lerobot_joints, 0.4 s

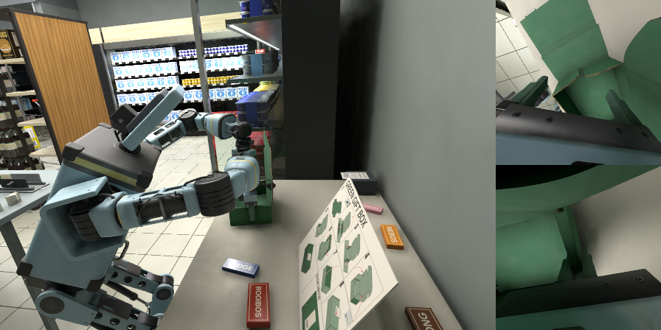R joints 132 17 -102 87 -81 81 -101, 544 -45 38, 1 1 -100, -18 -98 -1, 13. L joints 148 35 -114 89 -68 81 -93, 571 207 115, 0 -2 -100, 63 -77 2, 110. Torso joints 311. Base. Camera 386 -961 604, 16 92 -35, 98 -20 -7
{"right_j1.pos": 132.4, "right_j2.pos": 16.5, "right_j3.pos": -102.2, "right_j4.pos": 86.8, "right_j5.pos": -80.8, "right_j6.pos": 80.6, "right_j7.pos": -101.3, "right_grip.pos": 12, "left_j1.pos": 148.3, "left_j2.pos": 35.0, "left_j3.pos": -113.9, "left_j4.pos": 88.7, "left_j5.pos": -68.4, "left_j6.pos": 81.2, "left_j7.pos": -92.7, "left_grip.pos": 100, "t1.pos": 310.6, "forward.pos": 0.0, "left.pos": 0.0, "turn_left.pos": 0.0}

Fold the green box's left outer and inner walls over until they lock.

{"right_j1.pos": 133.6, "right_j2.pos": 24.6, "right_j3.pos": -103.7, "right_j4.pos": 93.8, "right_j5.pos": -80.9, "right_j6.pos": 79.7, "right_j7.pos": -102.7, "right_grip.pos": 0, "left_j1.pos": 146.2, "left_j2.pos": 35.8, "left_j3.pos": -110.7, "left_j4.pos": 88.3, "left_j5.pos": -69.7, "left_j6.pos": 82.7, "left_j7.pos": -123.2, "left_grip.pos": 100, "t1.pos": 310.7, "forward.pos": 0.0, "left.pos": 0.1, "turn_left.pos": 0.0}
